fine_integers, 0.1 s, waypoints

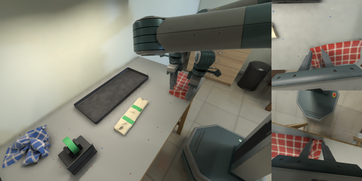R 372 109 802, 9 -1 -100, -12 99 -2, 41. L 477 107 827, -9 0 -100, 12 -99 -1, 40. Base. Camera 252 743 1378, 48 -56 -67, -79 -62 -5
37190,10941,80207,-1807,30512,-173,4150,47741,10739,82673,-31310,-1864,1395,4000,0,0,0

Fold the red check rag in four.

37139,10978,79710,-1819,30495,-130,4149,47767,10721,82635,-31248,-2040,1289,4000,0,22,1
